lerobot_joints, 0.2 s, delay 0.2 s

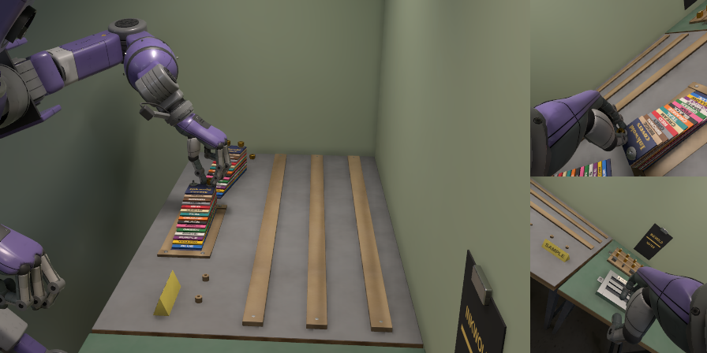R joints 131 117 -85 130 -94 67 -165, 349 -432 123, 0 0 -100, 100 0 0, 16, tips 17 25 107, 17 69 108, 6 44 74, -10 40 66. L joints 143 58 -114 131 58 -66 76, 488 166 80, 2 0 -100, -100 9 -1, 6, tips 17 -37 124, 24 -59 125, 6 -57 125, -10 -41 58. Torso joints 354. Base. Camera 706 -1086 558, -7 93 -35, 100 8 0
{"right_j1.pos": 131.1, "right_j2.pos": 116.9, "right_j3.pos": -85.0, "right_j4.pos": 130.2, "right_j5.pos": -93.8, "right_j6.pos": 67.0, "right_j7.pos": -165.4, "right_grip.pos": 17, "right_thumb_x.pos": 17.1, "right_thumb_y.pos": 25.2, "right_thumb_z.pos": 106.7, "right_index_x.pos": 17.4, "right_index_y.pos": 68.6, "right_index_z.pos": 107.6, "right_middle_x.pos": 6.0, "right_middle_y.pos": 43.7, "right_middle_z.pos": 74.2, "right_ring_x.pos": -10.2, "right_ring_y.pos": 39.9, "right_ring_z.pos": 65.8, "left_j1.pos": 143.4, "left_j2.pos": 58.5, "left_j3.pos": -113.7, "left_j4.pos": 130.9, "left_j5.pos": 57.9, "left_j6.pos": -66.1, "left_j7.pos": 76.2, "left_grip.pos": 6, "left_thumb_x.pos": 17.3, "left_thumb_y.pos": -36.9, "left_thumb_z.pos": 124.4, "left_index_x.pos": 23.8, "left_index_y.pos": -58.6, "left_index_z.pos": 125.2, "left_middle_x.pos": 6.2, "left_middle_y.pos": -57.3, "left_middle_z.pos": 125.3, "left_ring_x.pos": -10.0, "left_ring_y.pos": -41.0, "left_ring_z.pos": 57.8, "t1.pos": 354.4, "forward.pos": 0.0, "left.pos": 0.0, "turn_left.pos": 0.0}

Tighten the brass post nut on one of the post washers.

{"right_j1.pos": 131.1, "right_j2.pos": 116.9, "right_j3.pos": -85.0, "right_j4.pos": 130.2, "right_j5.pos": -93.8, "right_j6.pos": 67.0, "right_j7.pos": -165.4, "right_grip.pos": 17, "right_thumb_x.pos": 17.1, "right_thumb_y.pos": 25.2, "right_thumb_z.pos": 107.0, "right_index_x.pos": 17.3, "right_index_y.pos": 67.9, "right_index_z.pos": 107.5, "right_middle_x.pos": 6.0, "right_middle_y.pos": 43.7, "right_middle_z.pos": 74.3, "right_ring_x.pos": -10.2, "right_ring_y.pos": 39.9, "right_ring_z.pos": 65.8, "left_j1.pos": 143.3, "left_j2.pos": 60.4, "left_j3.pos": -113.7, "left_j4.pos": 130.1, "left_j5.pos": 59.8, "left_j6.pos": -61.5, "left_j7.pos": 67.8, "left_grip.pos": 0, "left_thumb_x.pos": 15.3, "left_thumb_y.pos": -57.0, "left_thumb_z.pos": 116.3, "left_index_x.pos": 21.9, "left_index_y.pos": -47.9, "left_index_z.pos": 121.1, "left_middle_x.pos": 6.1, "left_middle_y.pos": -48.7, "left_middle_z.pos": 121.2, "left_ring_x.pos": -10.0, "left_ring_y.pos": -42.9, "left_ring_z.pos": 55.8, "t1.pos": 354.4, "forward.pos": 0.0, "left.pos": 0.0, "turn_left.pos": 0.0}
